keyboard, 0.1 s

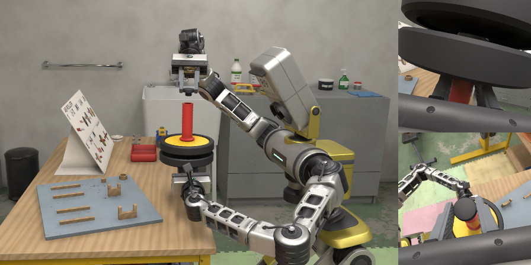R -26 221 1352, 0 67 -74, -100 -1 -1, 34. L -28 465 1347, -16 -26 95, 99 0 17, 33. Base. Camera 618, 1 26 97, 100 -2 0

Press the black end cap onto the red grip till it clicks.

R> f2 x10 L> x31
